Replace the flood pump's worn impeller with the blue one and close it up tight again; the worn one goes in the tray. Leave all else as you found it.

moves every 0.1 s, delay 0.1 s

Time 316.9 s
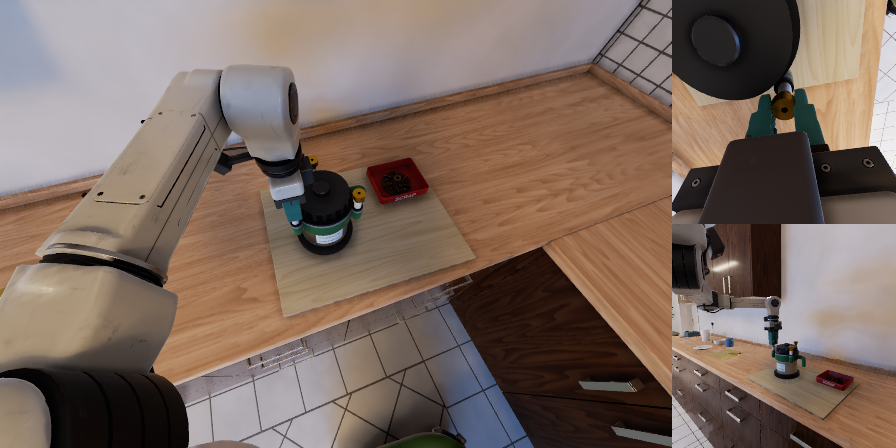C559 R481605314500600500517500401023e466543232 E486559

R500500499500561500500
R500500500500561500500
R500500500500562500500e499494500
R500500500500551500500
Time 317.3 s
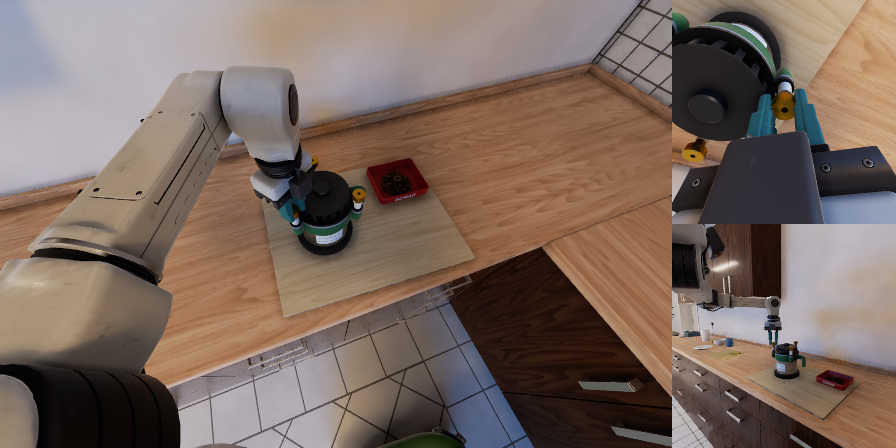C559 R481605314500600500434500425023e466541232 E486559

R500500500500527500500
hold
hold
R500499500500498500510
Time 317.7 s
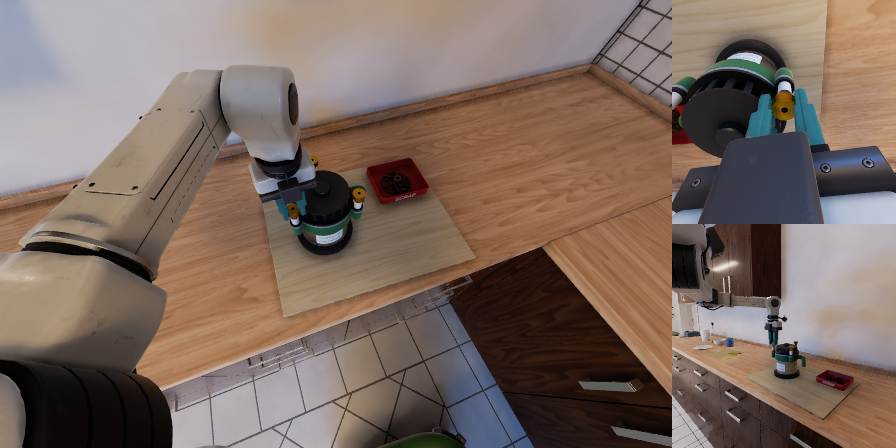C559 R481605314500600500407500463023e465540233 E486559

R500499500500497500509
R500499500500495500500
R500499500500490500500
R500500500500472500500
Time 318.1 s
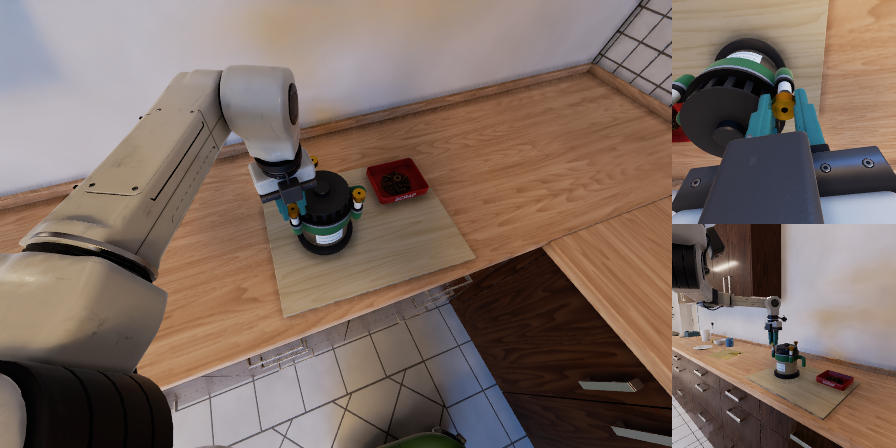C559 R481605314500600500409500459026e466540233 E486559

R500500499500452500500e500502499
R500500499500441500500
R500499500500439500500
R501500500500439500500e501506500
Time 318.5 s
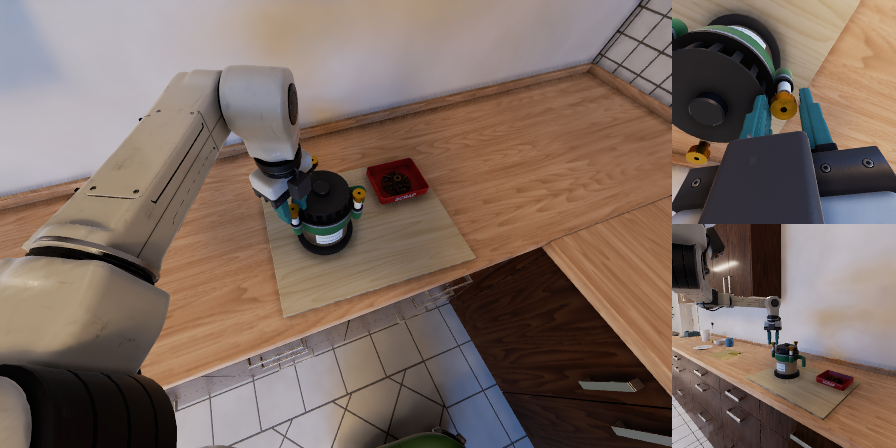C559 R480605314500600500448500415032e466541232 E486559

R501500500500438500500
R500500500500438500500e501505500
R500500500500439500500
R500499500500439500500
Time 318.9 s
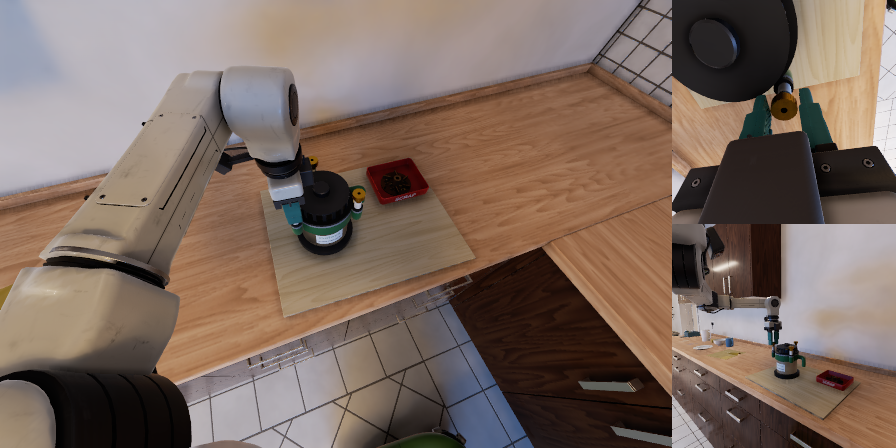C559 R481605314500600500535500406032e466544232 E486559

R501500500500439500500e501506499
R500499500500439500500
R500499500500439500500
R500500500500438500500e502509500
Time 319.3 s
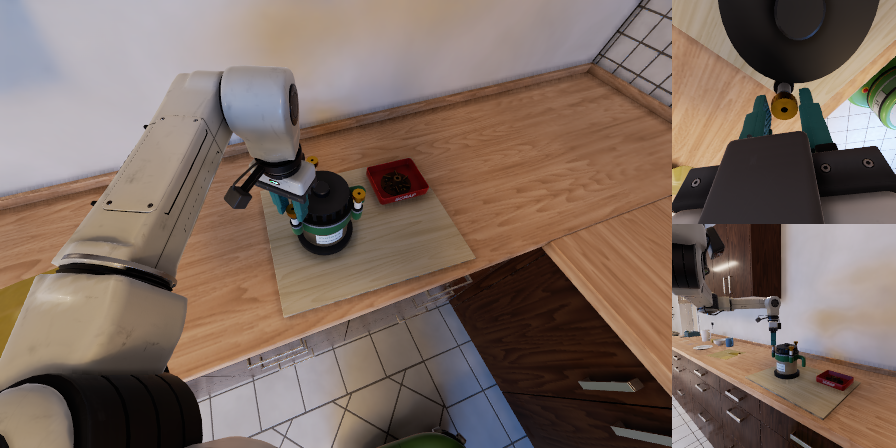C559 R480605314500600500595500468032e467547232 E486559

R501500499500438500500
R501500500500439500500
R500500500500439499500e503510500
R500500500500439500500
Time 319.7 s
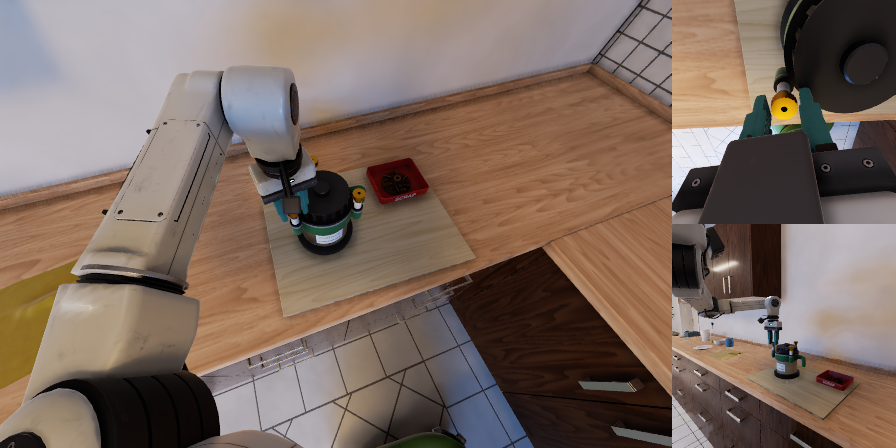C559 R481605314500600500584500555032e468552232 E486559

R500499499500439500500
R500500500500439500500e504512501
R500500500500439500500
R500499500500438500500e504511501
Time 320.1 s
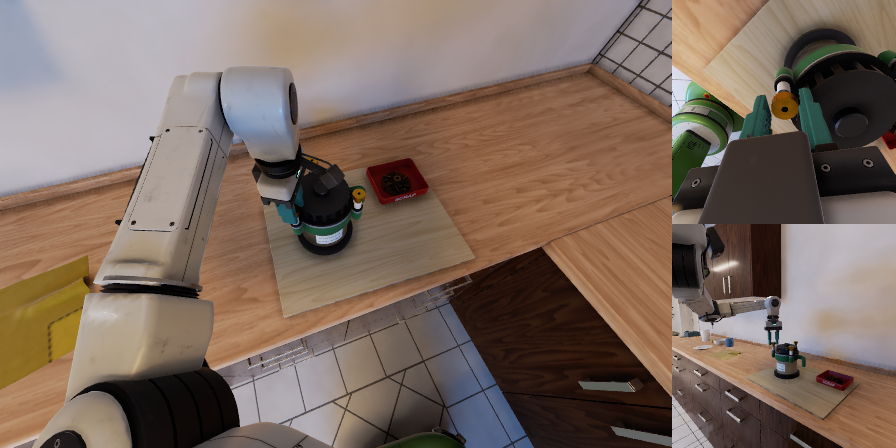C559 R481605314500600500521500598032e469557232 E486559

R501499500500438500500
R500499500500439500500e505512501
R501500500500443500500
R500500499500464500500
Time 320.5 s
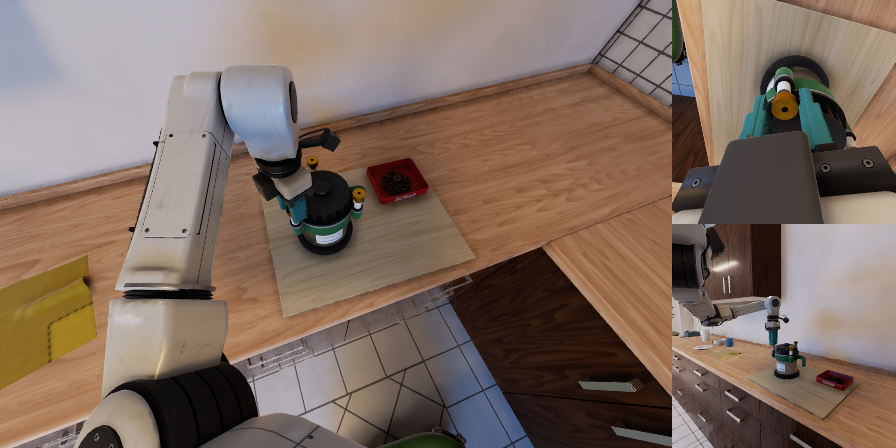C559 R481605314500600500428500569032e472562233 E486559

R500500500500486500500
hold
hold
R500500500500501500468
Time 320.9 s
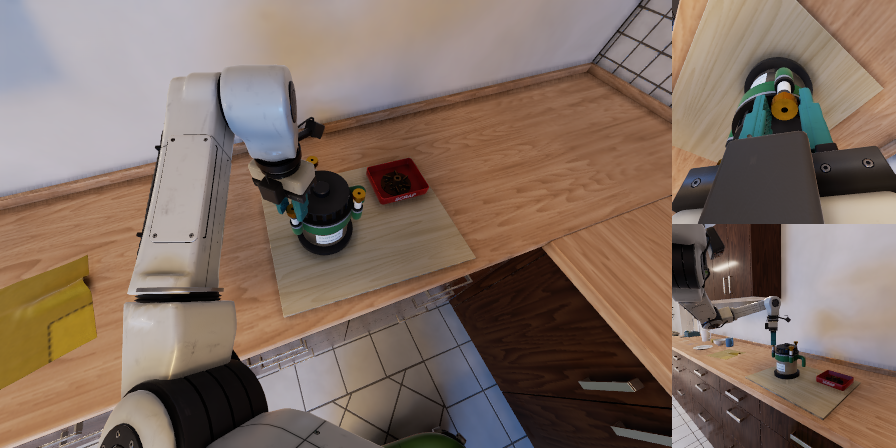C559 R481605314500600500409500542032e473564233 E486559

hold
hold
hold
hold
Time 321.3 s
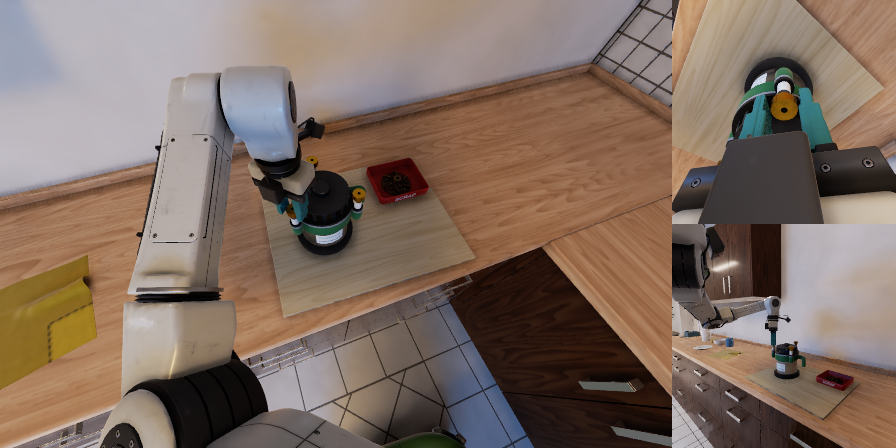C559 R480605314500600500410500543032e473564233 E486559

hold
R500499500500504500500
R500499500500525500500e494487498
R500500500500547500500e489475496
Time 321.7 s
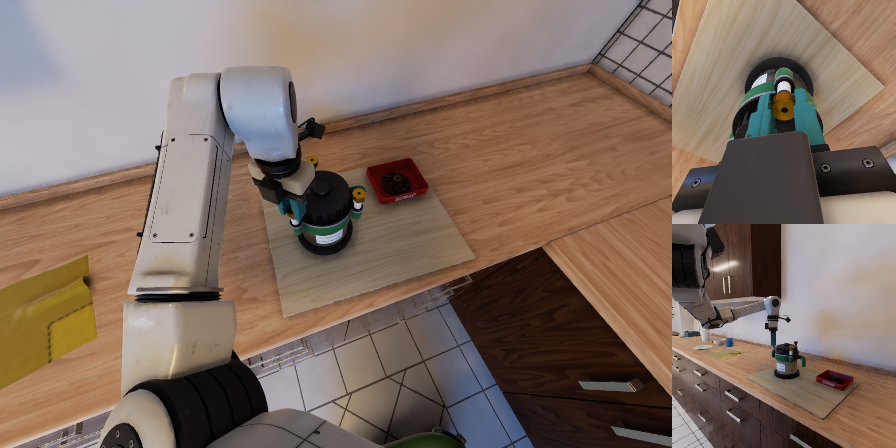C559 R481605314500600500410500543023e473564233 E486559

R500500500500559500500
R500500500500561500500e494484498
R500500500500561500500
R500500500500561500500e495485499
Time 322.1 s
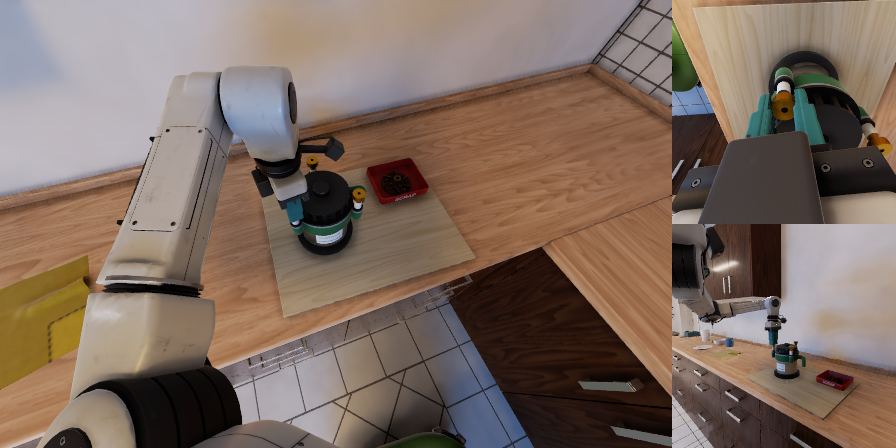C559 R481605314500600500467500595023e469556232 E486559

R500500500500561500500
R500500499500562500500
R500500499501562500500e497490499
R500500499501561500500
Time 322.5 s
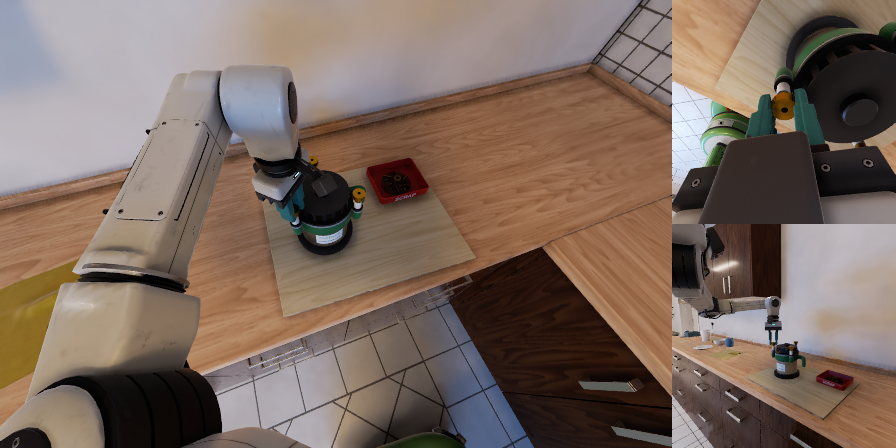C559 R480605314500600500554500584023e468551232 E486559

R500500499500561500500
R500500499500561500500e498491500
R500500499500561500500
R500500499500562500500
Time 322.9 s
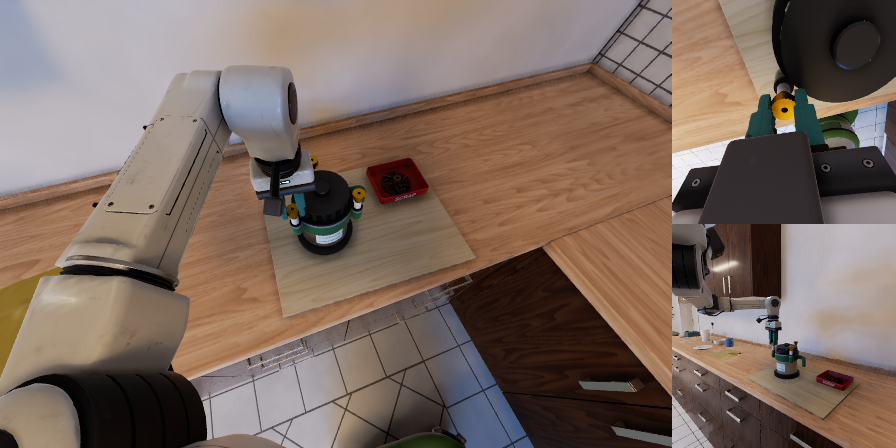C559 R481605314500600500599500511023e467547232 E486559

R500500499500562500500e498491499
R500500499500561500500
R500500499500560500500
R500499499500559500500
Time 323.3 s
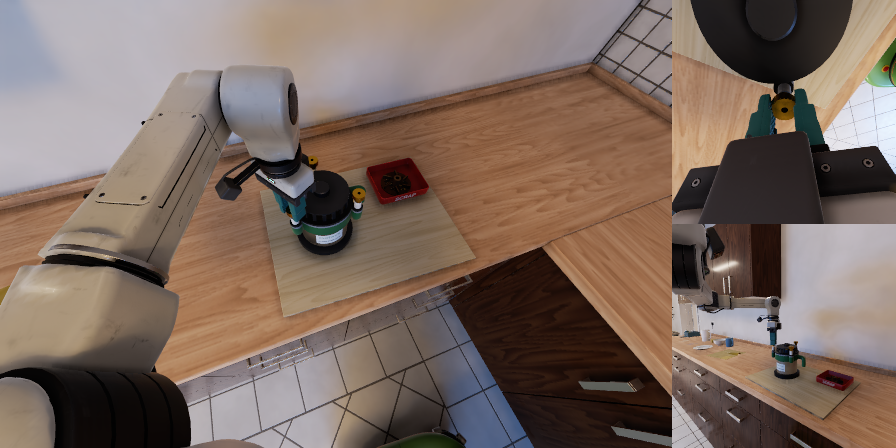C559 R481605314500600500578500437023e466544232 E486559

R500500499500560500500
R500500499500561500500
R500500499500561500500e499494500
R500500500500561500500
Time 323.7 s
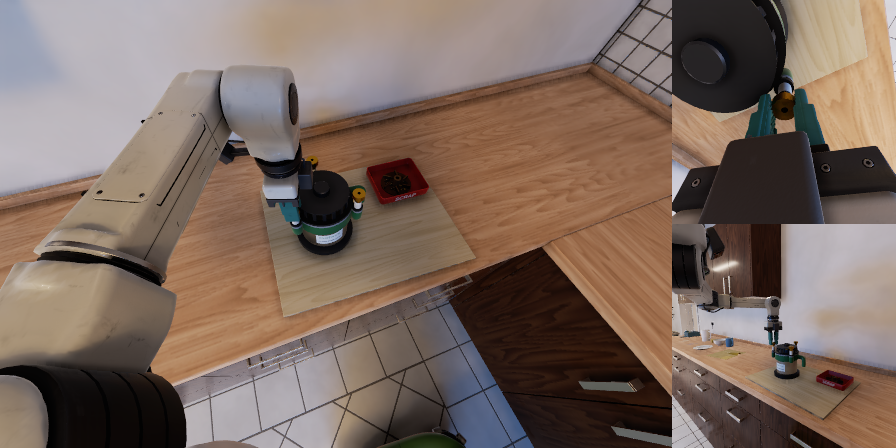C559 R481605314500600500490500401023e466543232 E486559

R500500500500561500500
R500500500500559500500e499494499
R500500500500539500500
R500500500500516500500
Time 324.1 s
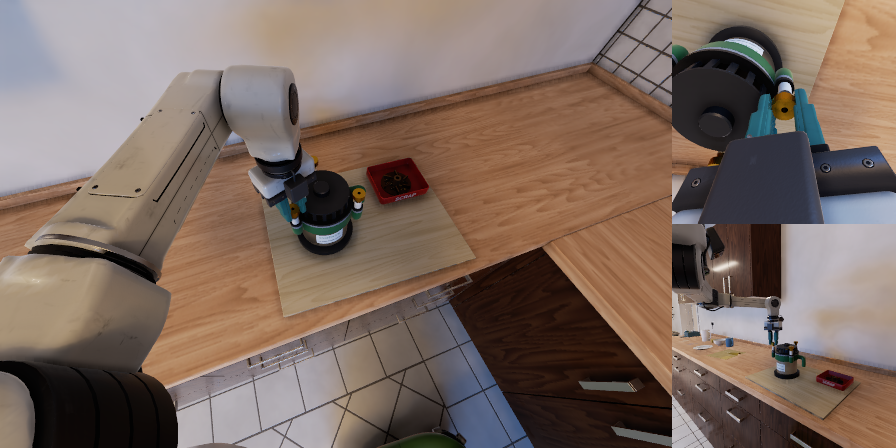C559 R481605314500600500417500444023e466540233 E486559

hold
hold
R500500500500498500510
R500500500500496500509
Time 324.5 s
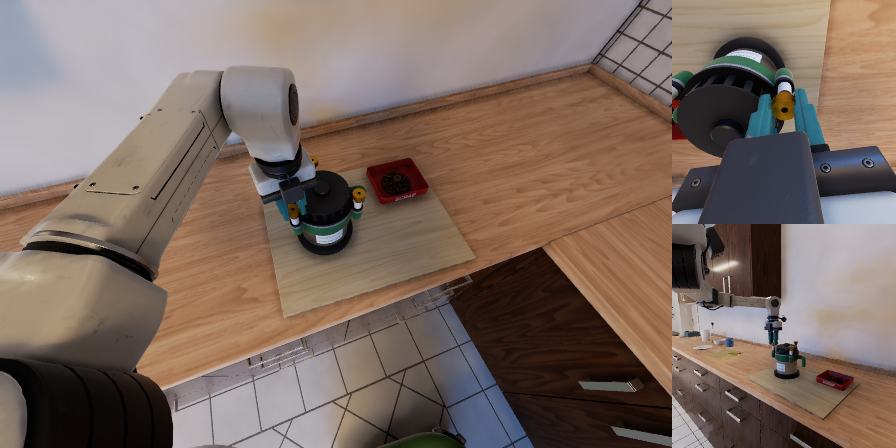C559 R481605314500600500410500457023e466540233 E486559

R500500500500495500500
R500500500500491500500
R500500500500472500500
R500499500500452500500e500503498
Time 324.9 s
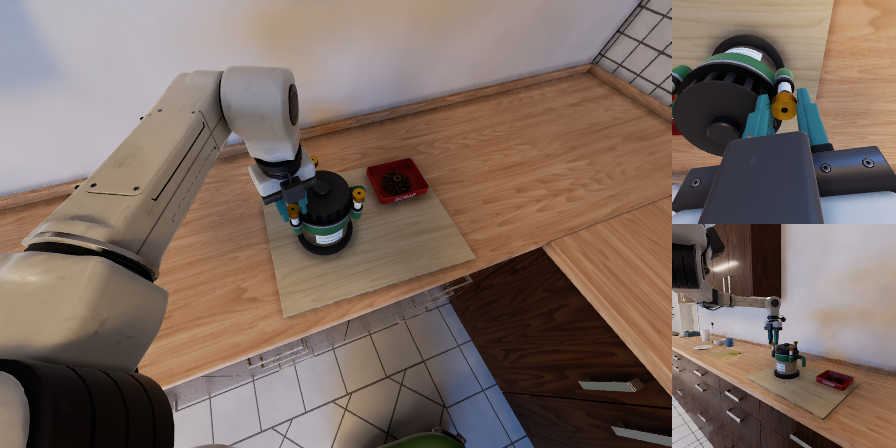C559 R481605314500600500413500451027e466540233 E486559

R500499499500441500500
R500499499500439500500
R501500500500439500500e501505500
R501500500500439500500
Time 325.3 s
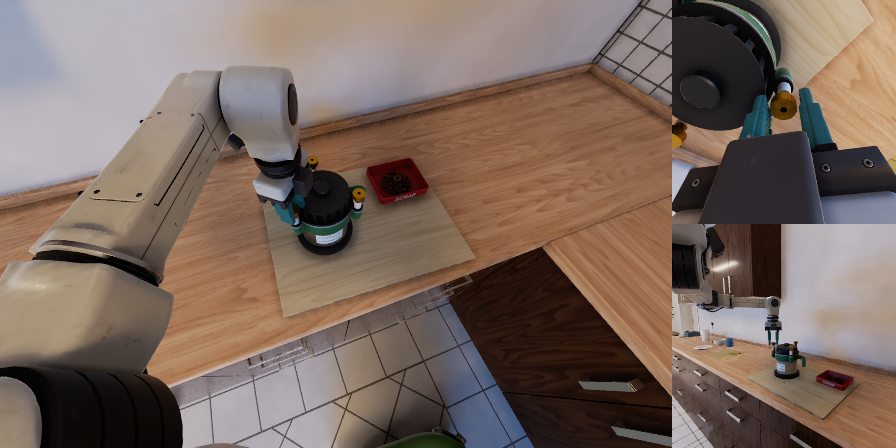C559 R480605314500600500464500407032e466543232 E486559

R500500500500440500500
R500500500500440500500e501506500
R500499500500439500500
R501499500500439500500
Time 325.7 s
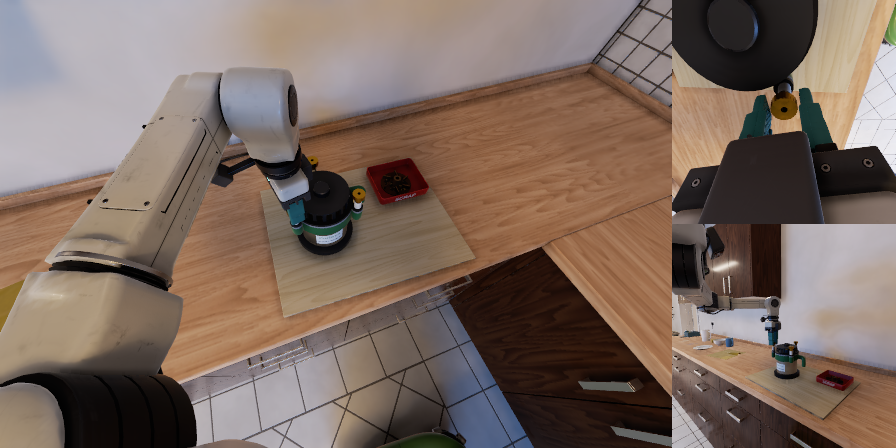C559 R480605314500600500559500419032e466545232 E486559

R500500500500439500500e502508501
R500500500500439500500
R500500500500439500500e502507500
R500500500500439500500
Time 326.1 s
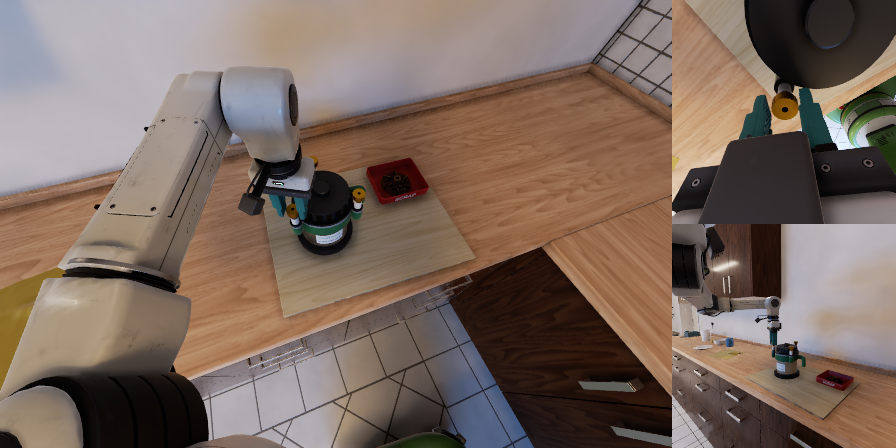C559 R480605314500600500600500496032e467549232 E486559

R501500500500439500500e502508500
R501500499500440499500
R500499500500440500500
R500499500500439500500e504511501
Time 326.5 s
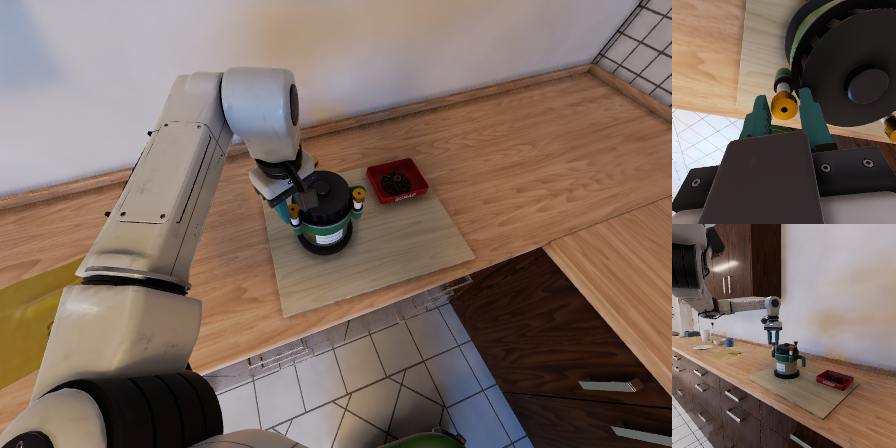C559 R481605314500600500574500567032e468553232 E486559

R500500500500439500500
R500500499500439500500e504511501
R500500500500439500500
R500499500500439500500e505512502
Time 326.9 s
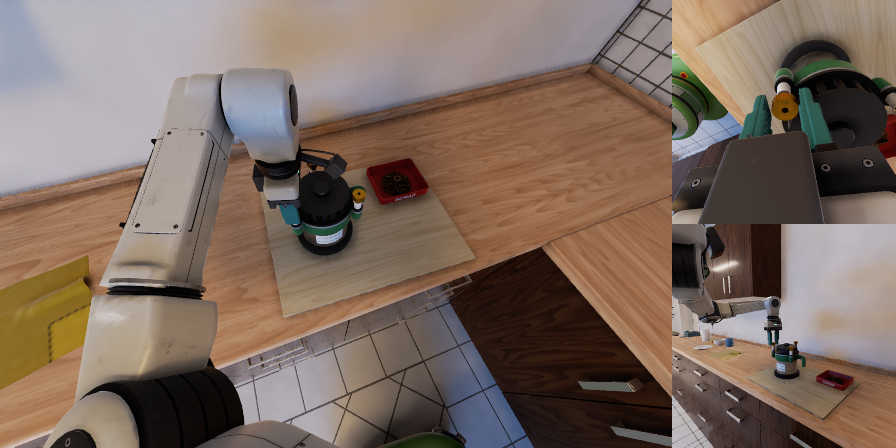C559 R481605314500600500483500599032e470558232 E486559

R501500500500439500500
R500500500500444500500e505512502
R501500500500464500500
R500499500
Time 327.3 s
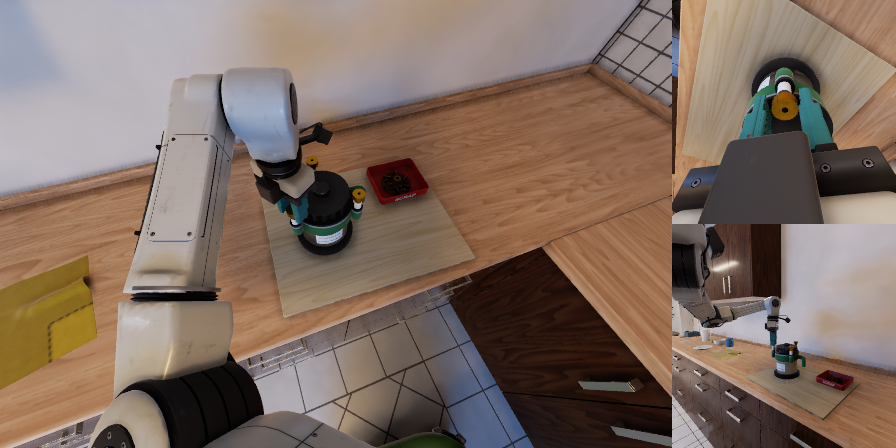C559 R481605314500600500414500551032e472564233 E486559

R501499500500498500500
hold
hold
R500500500500500500468
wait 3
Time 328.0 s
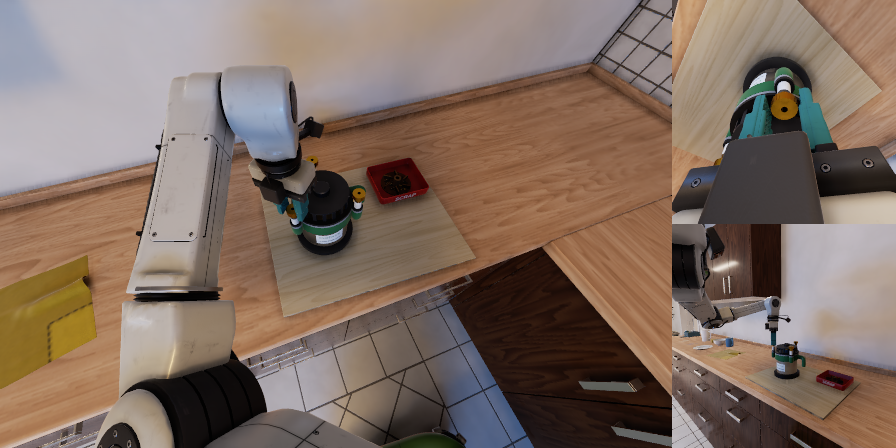C559 R481605314500600500408500540032e473564233 E486559

hold
hold
hold
hold
R500500499500514500500
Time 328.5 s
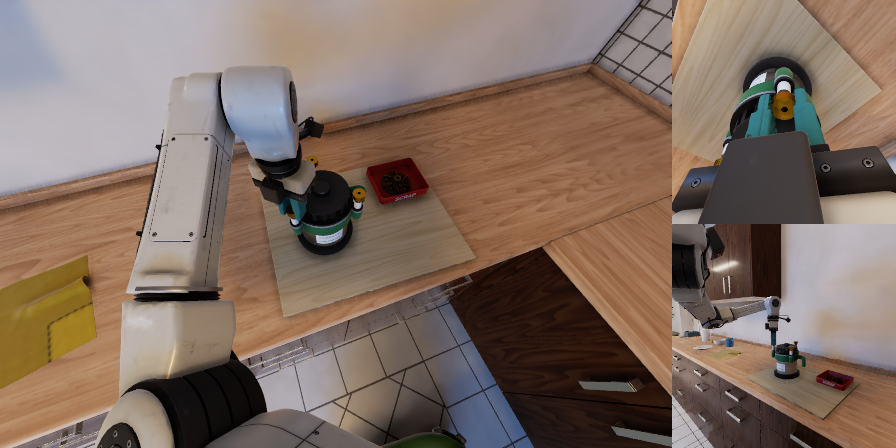C559 R481605314500600500408500540023e473564233 E486559

R500500500500538500500e492482496
R500500499500555500500e489474497
R500500499500560500500
R500500499500561500500e495486499
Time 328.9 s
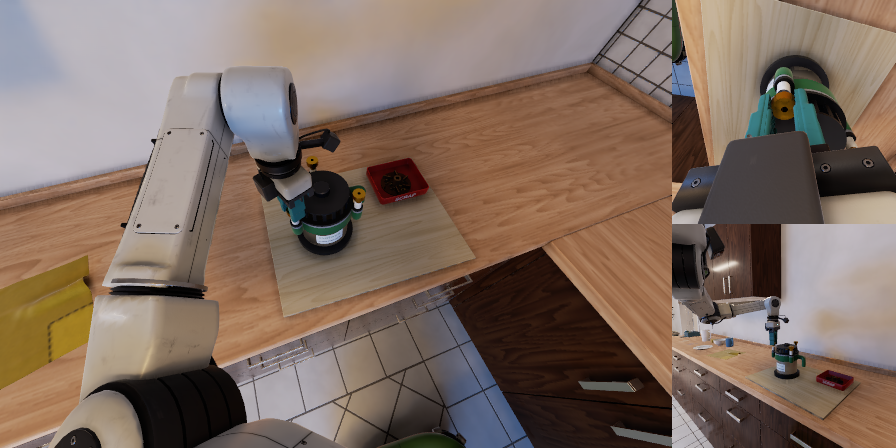C559 R481605314500600500445500583023e470558233 E486559

R500500499500561500500
R500500500500561501500e496487499
R500500500500561501500
R500500500500562500500e497489500
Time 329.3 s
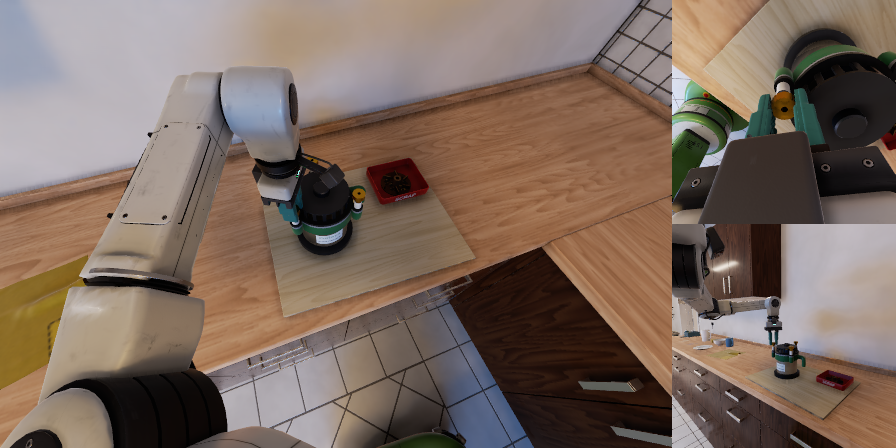C559 R481605314500600500520500598023e468553232 E486559

R500500500500562500500
R500500500500561500500e497489500
R500500500500561500500
R500500500500561500500
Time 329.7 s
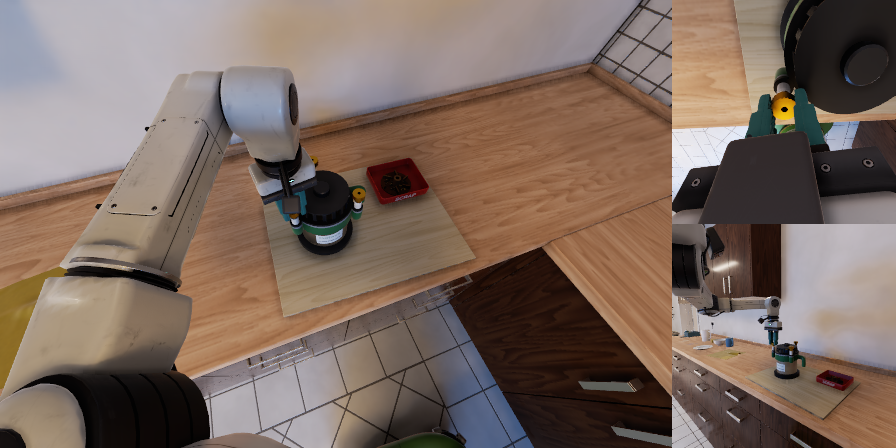C559 R481605314500600500594500535023e467548232 E486559

R500500500500561500500e498491499
R500500500500561500500
R500500500500560500500
R500500500500559500500
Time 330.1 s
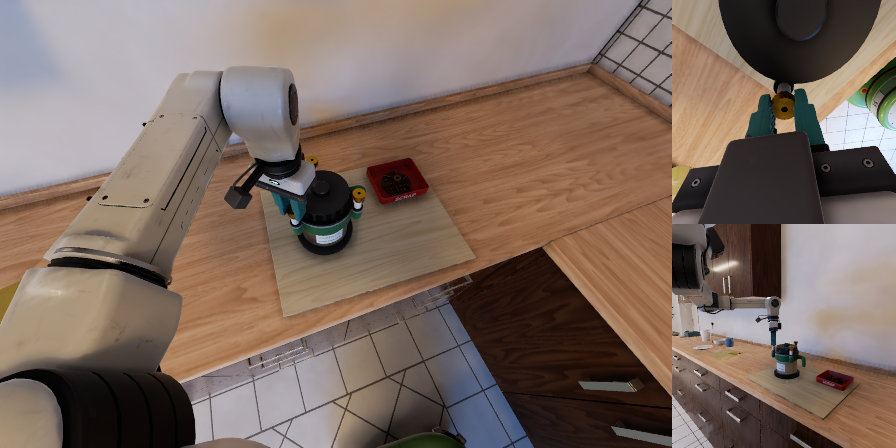C559 R481605314500600500586500449023e466545232 E486559

R500500500500560500500
R500500500500561500500
R500500500500562500500e499494500
R500500500500562500500
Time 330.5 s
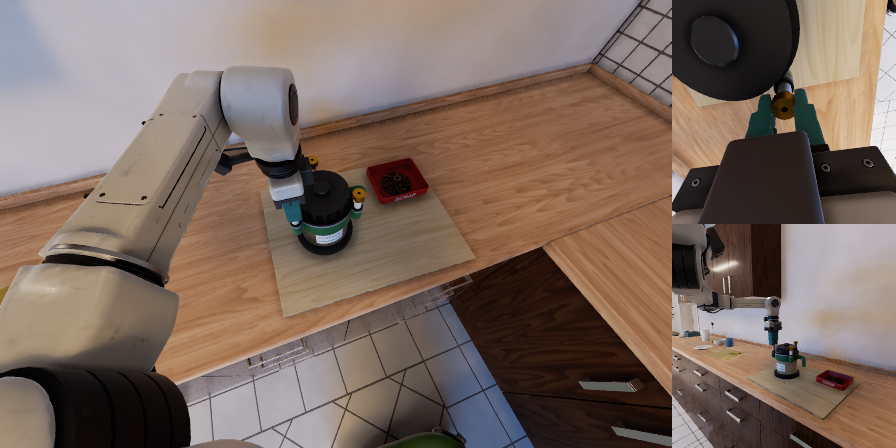C559 R480605314500600500527500404023e466544232 E486559

R500500500500561500500
R500500499500561500500e499493500
R500500499500561500500
R500500499500550500500
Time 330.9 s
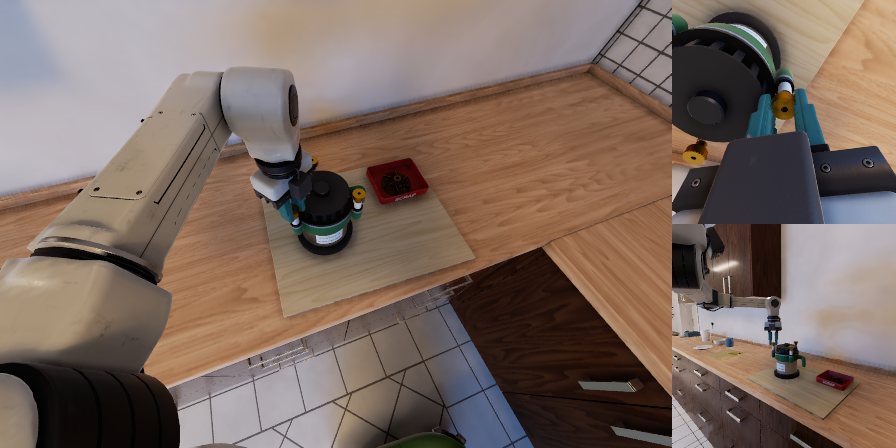C559 R480605314500600500432500426023e466541232 E486559

R500500499500527500500
hold
hold
hold
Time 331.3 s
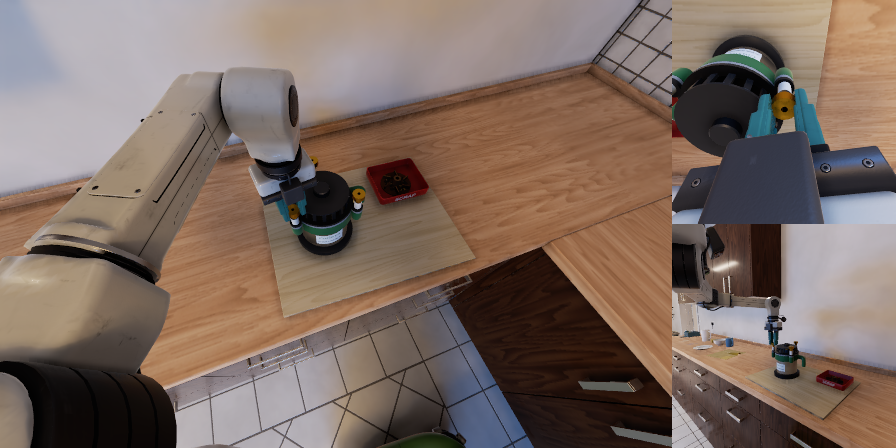C559 R480605314500600500411500454023e466541233 E486559

R500500499500498500510
R500500499500496500509
R500500499500495500500
R500500499500491500500
R501499500500473500500e500499501
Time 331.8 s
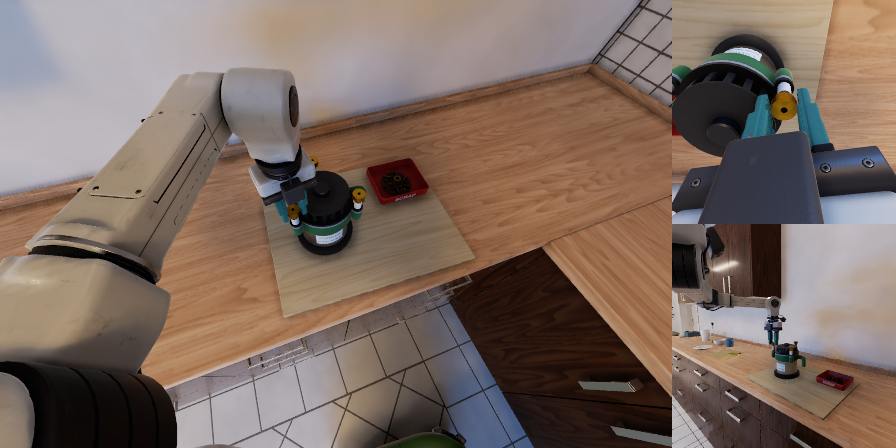C559 R480605314500600500413500451032e466541232 E486559

R501499500500454500500
R500499500500445500500
R500500500500444500500e501506500
R500500500500444500500
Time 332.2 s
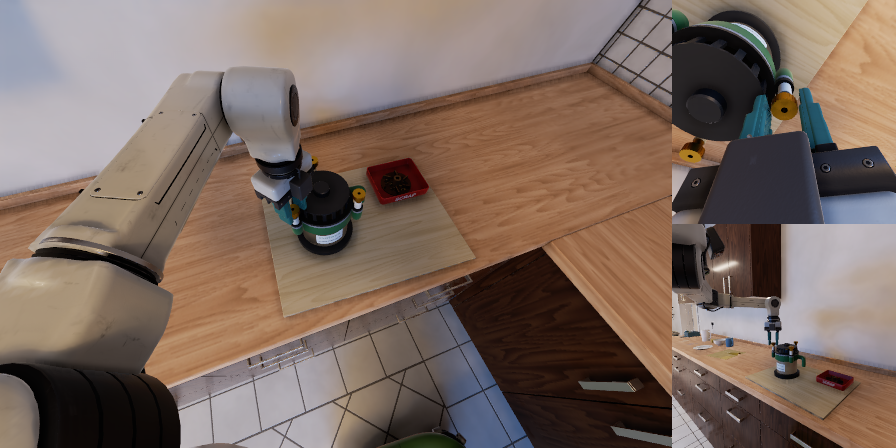C559 R481605314500600500453500412032e466542232 E486559

R500500500500443500500e501505501
R500500500500443500500
R500499500500443500500e501505500
R500499500500444500500
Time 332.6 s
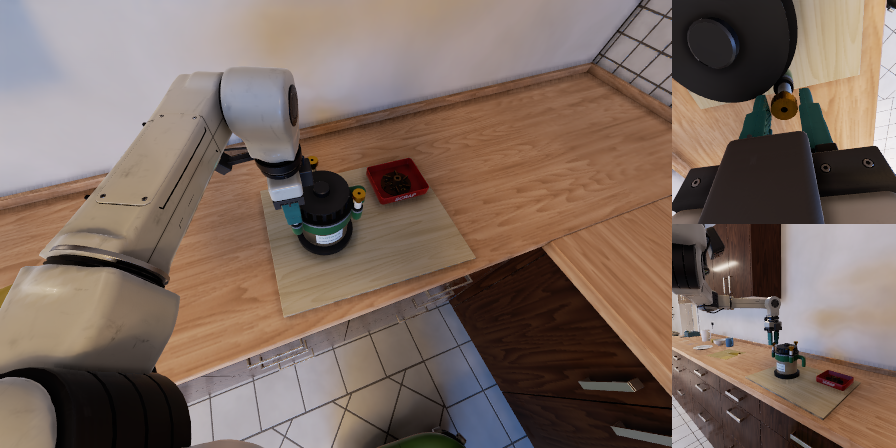C559 R481605314500600500533500406032e466544232 E486559

R500500500500444500500e501505499
R501500499500443500500
R500499500500443500500
R500500500500443500500e502509500
